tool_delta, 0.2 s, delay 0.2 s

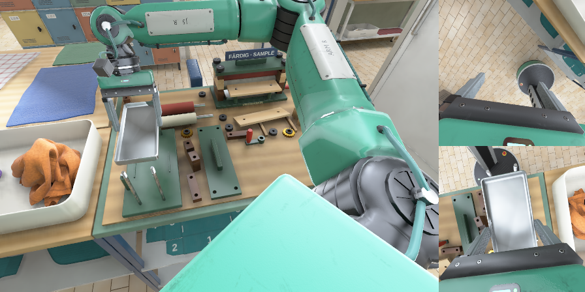R -199 351 401, 6 94 -33, -98 -1 -19, 91. L -596 236 -112, 0 100 0, 72 0 69, 110. Base. Head -44 47. Camera 535, 0 73 68, 100 0 0

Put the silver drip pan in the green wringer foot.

R470500588500500498490 L500501500500500500500 B500500500
